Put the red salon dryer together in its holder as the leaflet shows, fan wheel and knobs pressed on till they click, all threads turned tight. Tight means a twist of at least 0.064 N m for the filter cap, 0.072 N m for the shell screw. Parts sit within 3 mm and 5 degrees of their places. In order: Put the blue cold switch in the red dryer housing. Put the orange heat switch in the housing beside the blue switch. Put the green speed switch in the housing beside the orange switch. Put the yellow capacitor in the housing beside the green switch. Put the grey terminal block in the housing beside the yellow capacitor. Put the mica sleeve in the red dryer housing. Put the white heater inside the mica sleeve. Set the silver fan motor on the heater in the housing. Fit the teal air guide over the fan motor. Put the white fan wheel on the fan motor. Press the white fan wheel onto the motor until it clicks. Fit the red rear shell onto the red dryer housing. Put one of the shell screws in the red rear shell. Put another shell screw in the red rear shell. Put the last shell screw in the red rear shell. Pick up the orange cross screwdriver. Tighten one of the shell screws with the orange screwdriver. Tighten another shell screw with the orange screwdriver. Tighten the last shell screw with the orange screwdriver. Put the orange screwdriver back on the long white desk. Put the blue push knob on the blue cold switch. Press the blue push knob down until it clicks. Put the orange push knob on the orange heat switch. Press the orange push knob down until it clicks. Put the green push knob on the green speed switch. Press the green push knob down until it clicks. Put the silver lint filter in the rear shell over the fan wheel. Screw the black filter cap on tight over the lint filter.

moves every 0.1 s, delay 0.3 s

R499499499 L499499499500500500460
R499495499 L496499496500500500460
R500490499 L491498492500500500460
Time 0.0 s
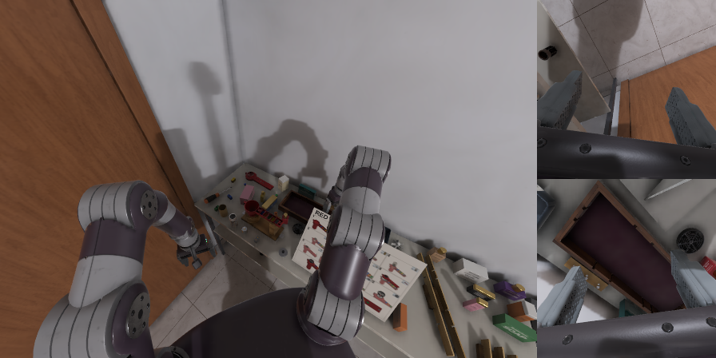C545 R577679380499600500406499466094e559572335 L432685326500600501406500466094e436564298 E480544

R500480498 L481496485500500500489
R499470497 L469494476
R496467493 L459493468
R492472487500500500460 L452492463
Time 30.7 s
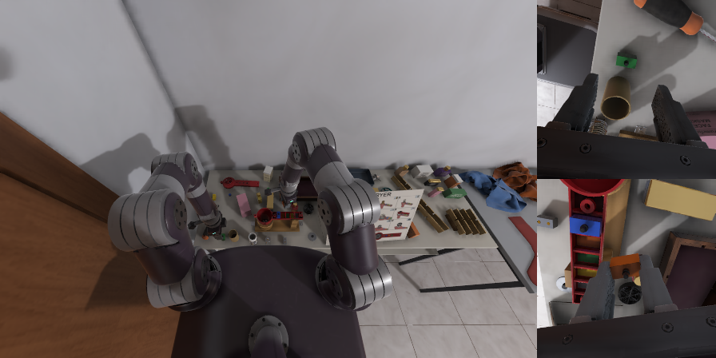C556 R520705348500600501478499598030e526581327 L442717322499600500492500600062e443590317 E500556

hold
R501500498500501500500
hold
hold
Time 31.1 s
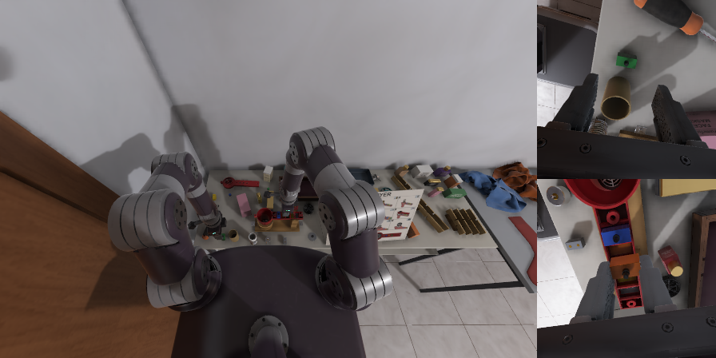C556 R520705340500600500502500600030e525579326 L442717322499600500492500600062e443590317 E500556

R498503497500499500500
R496507496
R497509497500499500500
R499510498
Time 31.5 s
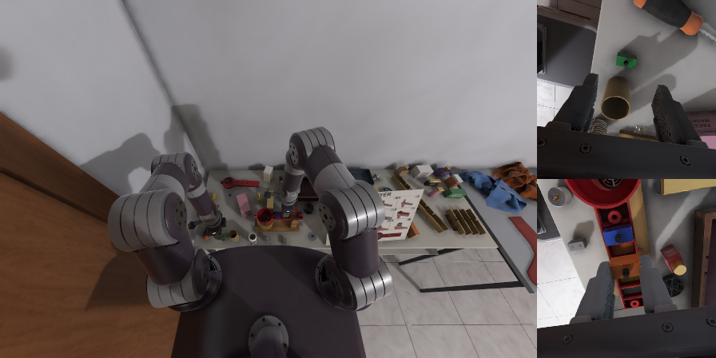C556 R520705340500600500502500600030e525580326 L442717322499600500492500600062e443590317 E500556

R500508499
R501506499
hold
hold
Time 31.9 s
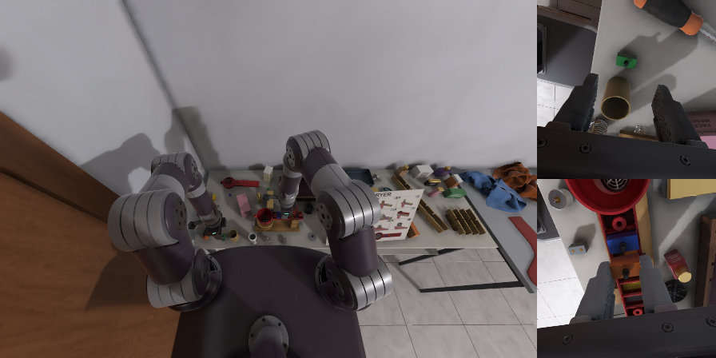C556 R519709339500600500501500600030e524584327 L442717322499600500492500600062e443590317 E500556

R500500499
hold
L501500499500500500477
R501500499 L501505498
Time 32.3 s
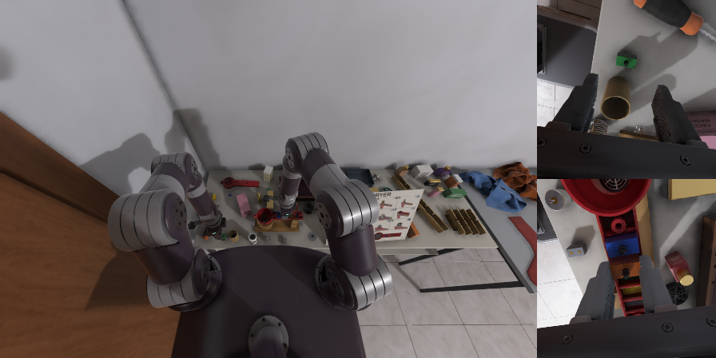C556 R519711339500600500501500600030e523585327 L442717322499600500492500600062e443590317 E500556

R501501499 L500512498501501500500
R501502499 L500522498
R500502499500500500510 L500531498
R500501499500500500506 L500531499
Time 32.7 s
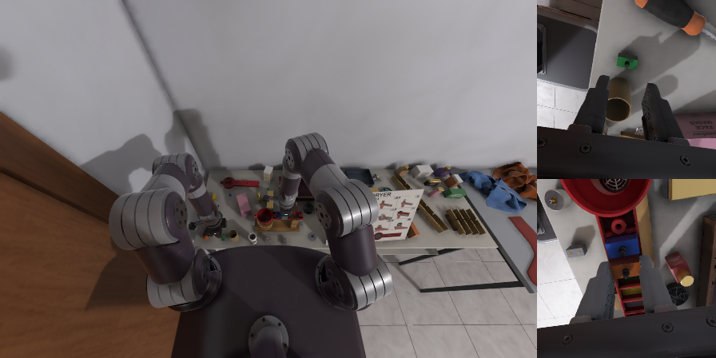C556 R519711339500600500501500600030e523585327 L442719322499600500493500600039e443593318 E500556

R500499499 L501526499
R501493499 L501520499
R501487499 L500516499
R501486499 L500511499
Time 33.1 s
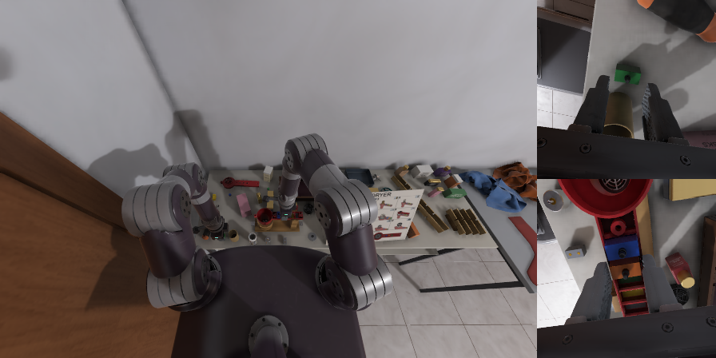C556 R519711339500600500501500600036e523586327 L443734322500600500493500600039e443606320 E500556

R501488499 L501506499
R500492499 L501502499
hold
hold
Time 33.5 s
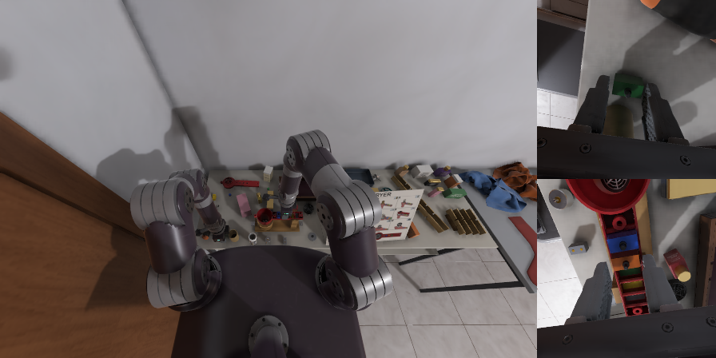C556 R519707339500600500501500600036e524581326 L442739322500600501493499600039e443612320 E500556

L500499499500501500487
hold
hold
hold
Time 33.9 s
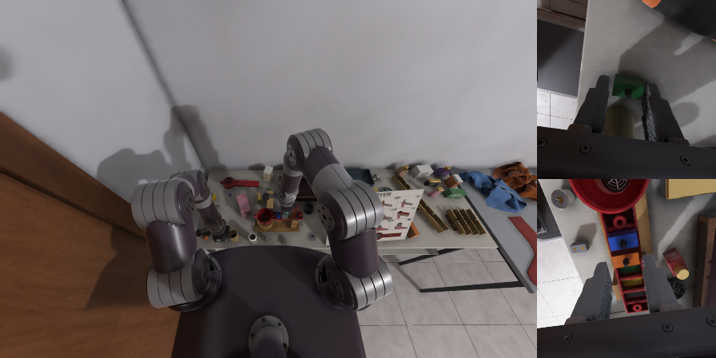C556 R519706339500600500501500600036e524580325 L442739322500600501494499600031e442612320 E500556

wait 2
Le501500496
Le502500493
Le502501491
R501496500 L501496500
R502490500 L501490499
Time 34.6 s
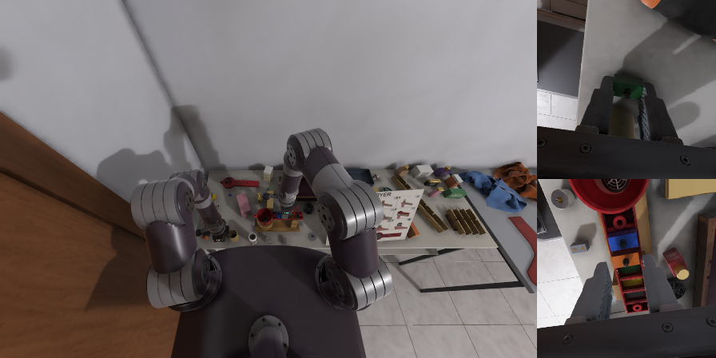C556 R519706339500600500501500600036e524580325 L442738322500600501494499600031e443612319 E500556

R509484504 L500480499
R521480511 L500468500
R534478519 L502458500
R544478525 L503452500
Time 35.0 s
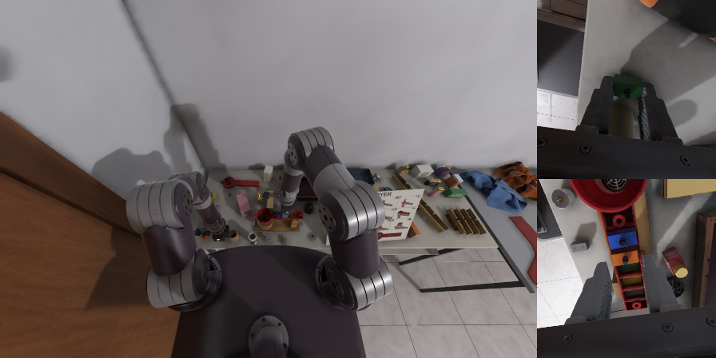C556 R519702339500600500501500600036e526576324 L442735322500600501494499600031e443607317 E500556

R550478529 L509456501
R552478530 L518467504
R551479529 L530479506499500499500
R548480528 L542486509499501499500
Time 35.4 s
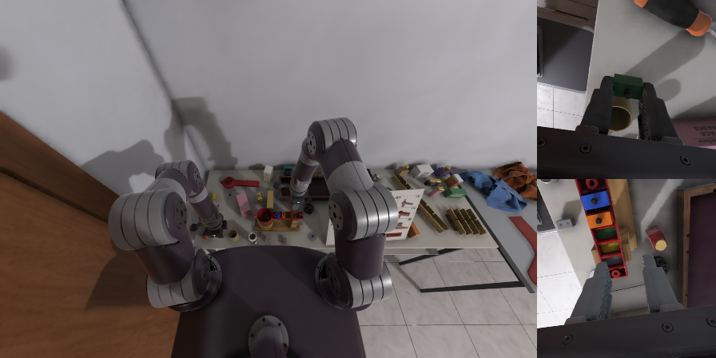C556 R535693349499600500501500600036e541570325 L443716322500600501494498600031e445588314 E500556

R543481525 L552489512
R535485520e512500502 L557489513499501499500e544492505
R525489514e508501500 L559489514499502499500e546492506
R516492508e505502499 L559489515e546492506
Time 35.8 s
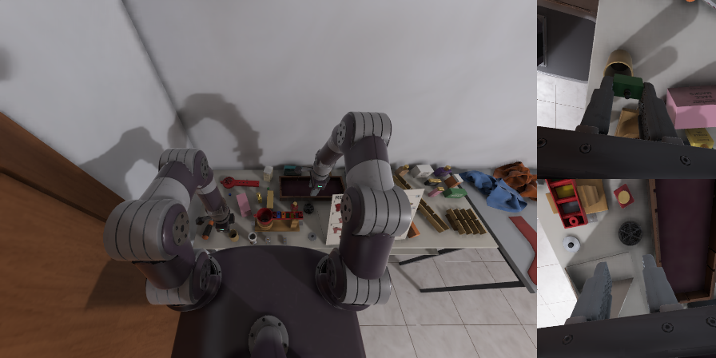C556 R556684362499600500501500600036e555567325 L458708325500600501495499600031e460582316 E500556

R508495504e503502498 L559489514500501499500e543494500
R503498501e501502498 L559489514500502499500e538496492
L559489513
L559489513500501500500
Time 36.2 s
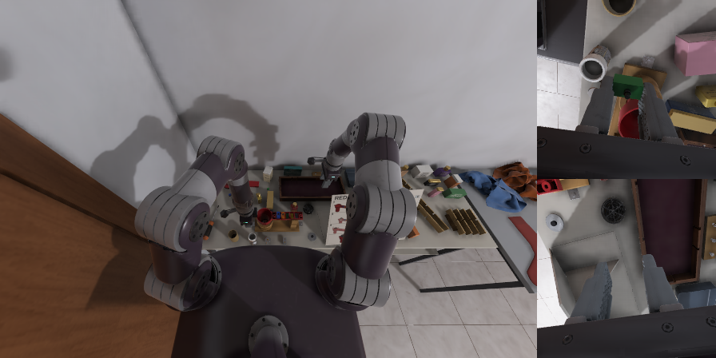C556 R566682367500600500501500600036e558570324 L487705331500600500497500600031e480579319 E500556

L556491512500501500500
L551494511500501500500
L540502508501501500500
L527512505
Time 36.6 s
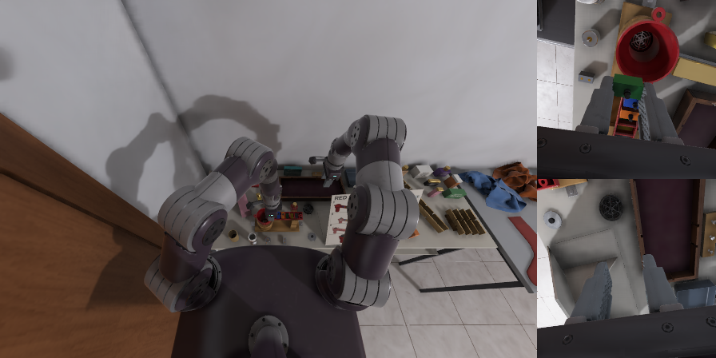C556 R566681368500600500501500600036e558570324 L509700336500600500499500600031e494580315 E500556

L515515503
L505513501
L500508499
L499503499
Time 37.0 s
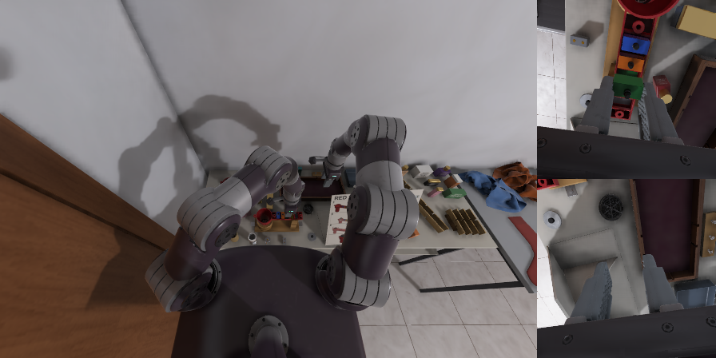C556 R566681368500600500501500600036e558570324 L525703339499600500500500600031e501587314 E500556

hold
hold
hold
hold
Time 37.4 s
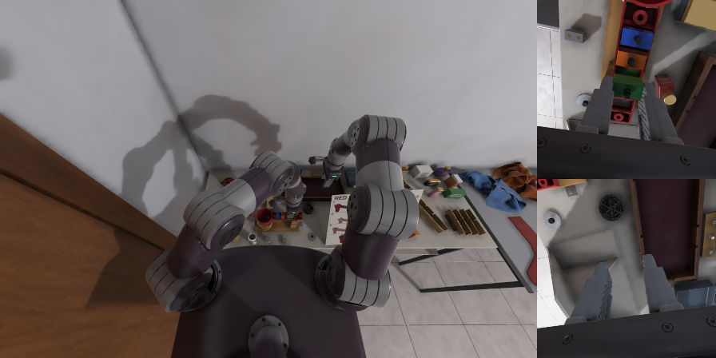C556 R566681368500600500501500600036e558570324 L526706340499600500500500600031e501589314 E500556

R498499499 L498499499
R497498499
L498499499
hold
R499499499
hold
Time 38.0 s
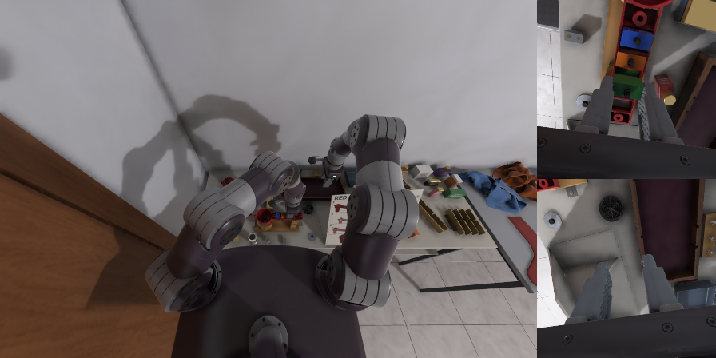C556 R565681368500600500501500600036e558570324 L525706340499600500500500600031e501589314 E500556

L499501499500501500500
L499503499501502500500
L499506499501501499500
L499507499
L499507499
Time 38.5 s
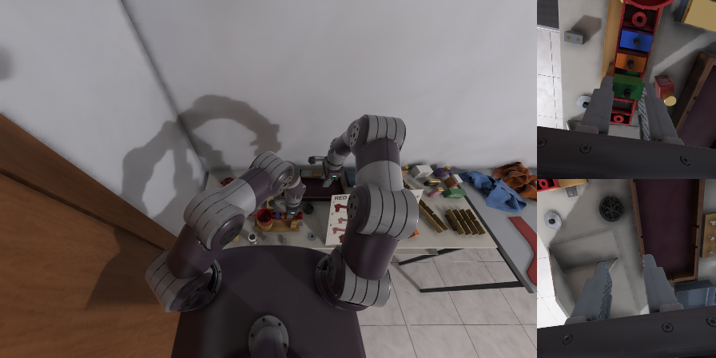C556 R565681368500600500501500600036e558570324 L525707340499600501501499600031e501590314 E500556

L499505499
L499503499
hold
hold
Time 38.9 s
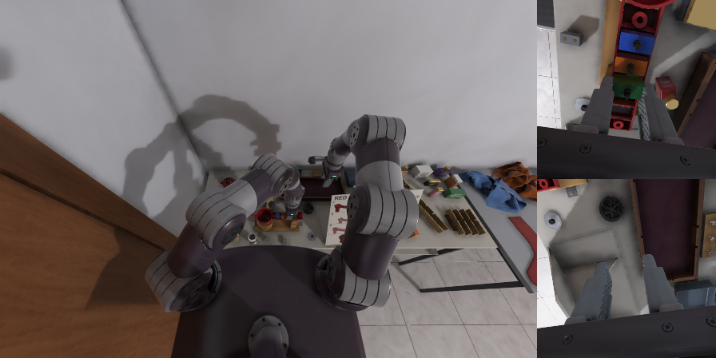C556 R565681368500600500501500600036e558570324 L525710340500600501501499600031e501593315 E500556

hold
L499500499
L499502499
L499502499
L499502499500500500510
L499501499500500500506
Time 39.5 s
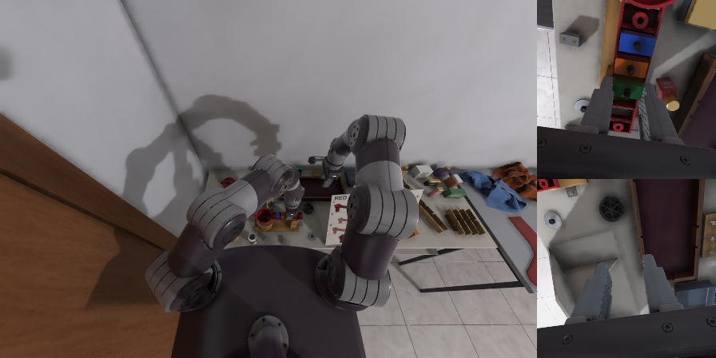C556 R565681368500600500501500600036e558570324 L525711340500600501501499600031e502593315 E500556

hold
hold
L499498499
L499493499
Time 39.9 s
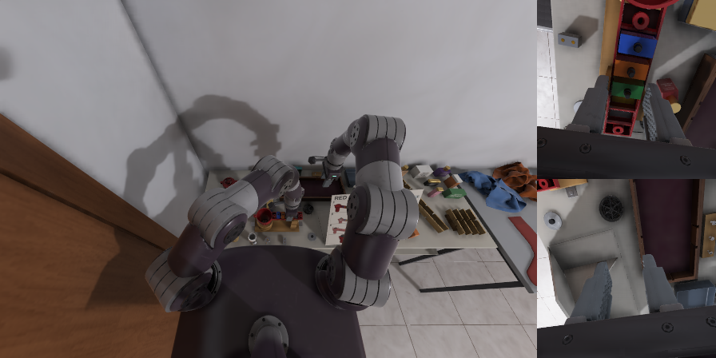C556 R565681368500600500501500600036e558570324 L525712340500600501501499600037e502594315 E500556

L499486499
L499480499
L498478499500499500500
L492483502500494500500
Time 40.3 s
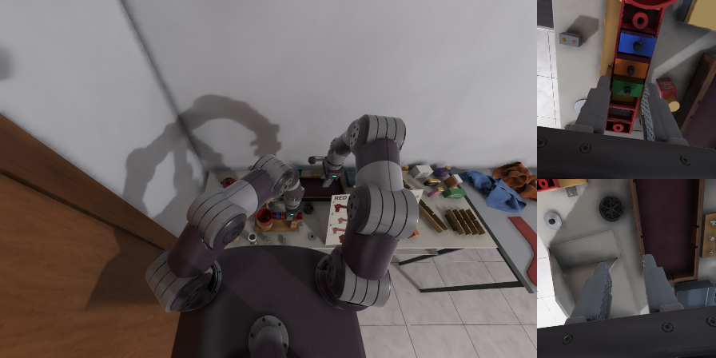C556 R565681368500600500501500600036e558570324 L525709340500600501501499600037e501591315 E500556

L484490505500487500525
L475497509500478500500
L466502513500470500500
L462504514500467500500
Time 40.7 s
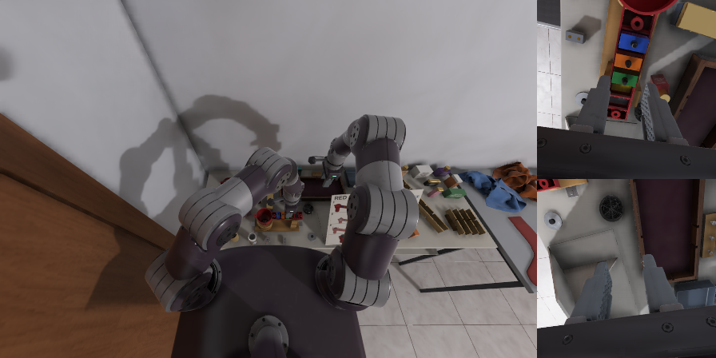C556 R565681368500600500501500600036e558570324 L522702341500600501491499600051e498585315 E500556

L461505513500466500500
L460506514500465500500
L461506514500465501500
L461505514500465501500
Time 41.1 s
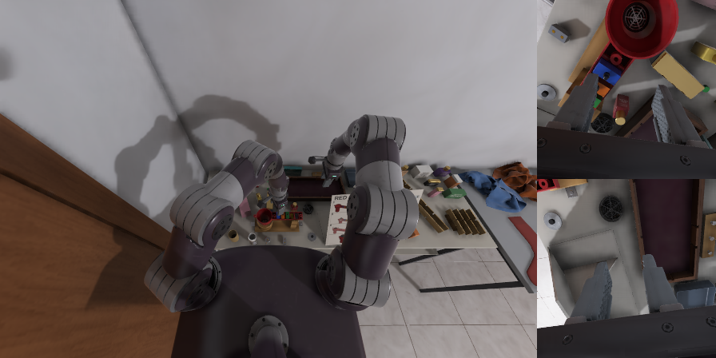C556 R565681368500600500501500600036e558570324 L506704347500600501445500584062e489585321 E500556

L461505514500466500500
L460505514500465500500
L461505514501466501500
L461505514501466501500
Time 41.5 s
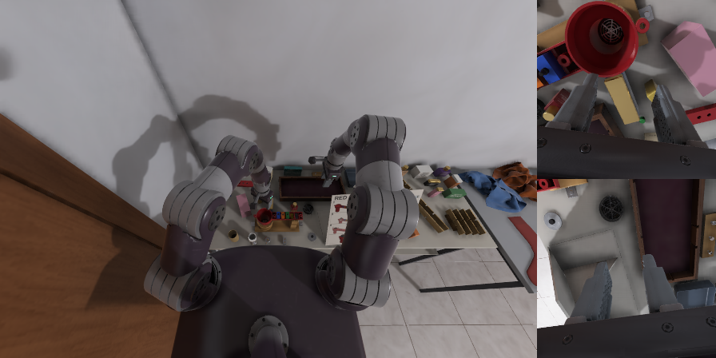C556 R565681368500600500501500600036e558570324 L489707354501600500410501543062e477587327 E500556

L461506514500466501500
L461506514500465501500
L461505515500466500500
L461505515500466500500
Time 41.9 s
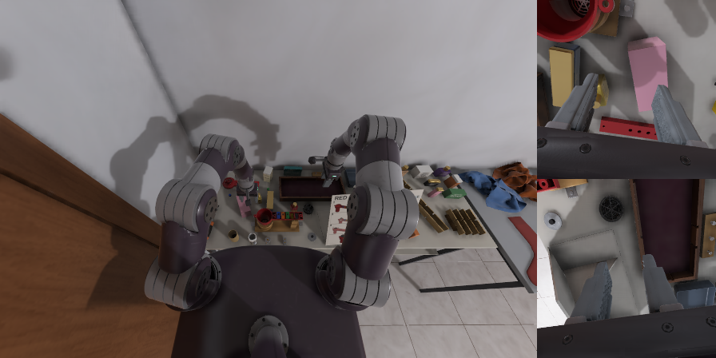C556 R565681368500600500501500600036e558570324 L472709361500600500400500491062e465590332 E500556

L462505514500465501500
L461505514501465501500
L461505514501466501500
L461505515500466501500
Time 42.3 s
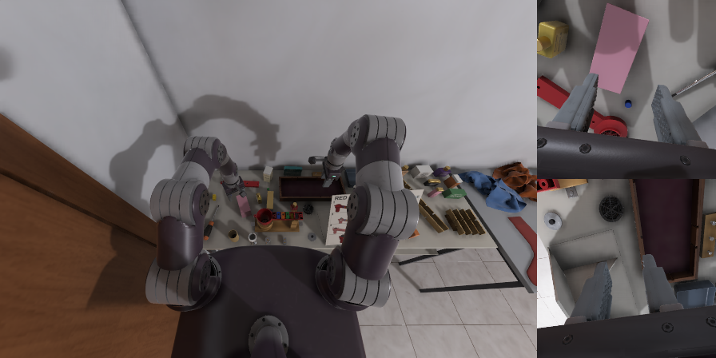C556 R565681368500600500501500600036e558570324 L455712368501600499419500441062e453594335 E500556

L462505515500466501500
L462505515501466501500
L463505514501467501500
L469504511500472501500
